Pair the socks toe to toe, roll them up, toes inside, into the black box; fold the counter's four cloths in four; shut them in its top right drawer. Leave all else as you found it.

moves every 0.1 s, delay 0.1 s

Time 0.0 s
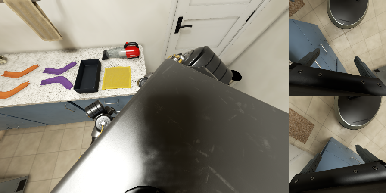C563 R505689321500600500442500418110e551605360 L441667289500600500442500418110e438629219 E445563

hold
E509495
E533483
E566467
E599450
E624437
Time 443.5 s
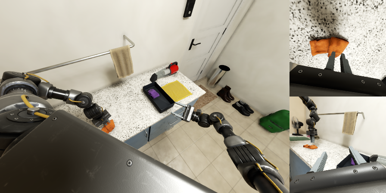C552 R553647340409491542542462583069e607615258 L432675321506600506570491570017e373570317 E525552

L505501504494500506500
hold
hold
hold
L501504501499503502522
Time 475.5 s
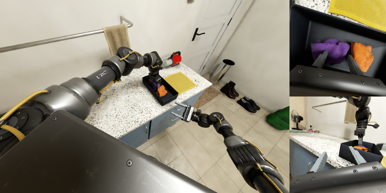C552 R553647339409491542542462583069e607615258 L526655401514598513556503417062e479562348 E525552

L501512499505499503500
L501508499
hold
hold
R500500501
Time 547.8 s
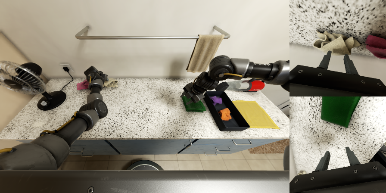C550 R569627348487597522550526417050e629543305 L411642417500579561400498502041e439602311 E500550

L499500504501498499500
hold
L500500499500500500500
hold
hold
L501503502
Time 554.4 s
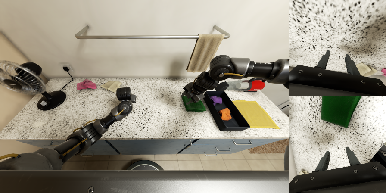C550 R569627348487597522550526417050e629541305 L472647362500589545401495510048e430625288 E500550

L467499529501506500500
L467502531501506499500
L468503531501505499500
L468502530501505499500
L469502528500505499500
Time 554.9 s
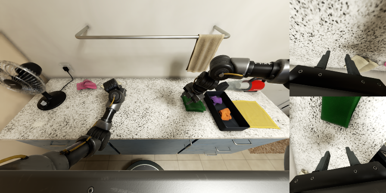C550 R569627348487597522549526417050e629541305 L454647378506589545402497520048e442627286 E500550

L471501527501505499500
L473501526501505499500
L475501524501504499500
L478500523501503499500
L478500521500503499500
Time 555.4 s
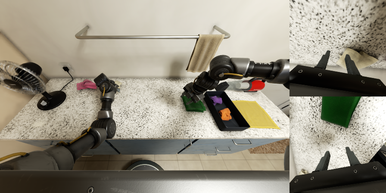C550 R569627348487597522550526417050e629541305 L439648391513589545404499529048e450620294 E500550

L480500519500503499500
L488500512501502500500
L496499504501501500500
hold
hold
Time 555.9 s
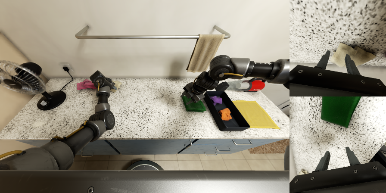C550 R569627348487597522550526417050e629541305 L433648397516588544406500533048e448613301 E500550

L499503503500501501500
L498507506499503501500
L498509507499504501500
L498510507499504501500
L498511508499504501500
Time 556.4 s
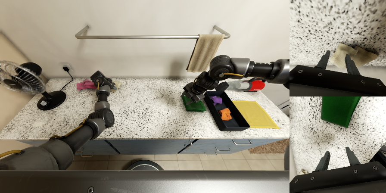C550 R569627348487597522550526417050e629541305 L432651399516589543407499537048e447611303 E500550

L499511509499505501500
L498512509500505501500
L498512508500504501500
L498513504500502501500
L499513501
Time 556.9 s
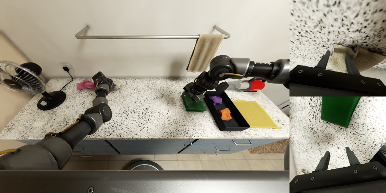C550 R569627348487597522550526417050e629541305 L431658404518590540410498545048e444606308 E500550

L500513499501499501500
L500510500
L501506500500500501500
L500502500500500501497
hold
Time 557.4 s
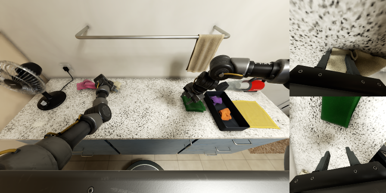C550 R569626348487597522550526417050e629541305 L431662404516590541410496544048e443606308 E500550

hold
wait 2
L499501500500500500492
L497501501
L497501502500500500492
L496501502
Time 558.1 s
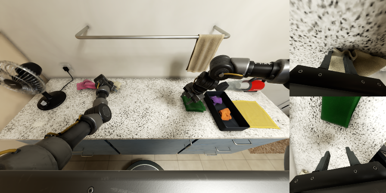C550 R569627348487597522550526417050e629541305 L431663404516590541410495544037e443606308 E500550

L497501502500500500492
L496501501
L497501501499500500492
L496501502
L497501502500499500494
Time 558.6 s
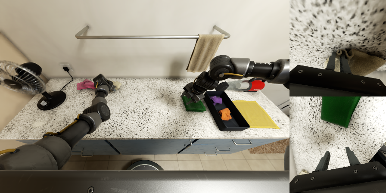C550 R569627348487597522550526417050e629541305 L429662405515590541410495544014e442605309 E500550

L496501502
L496501502
L496501502
L497501501500500500496
hold
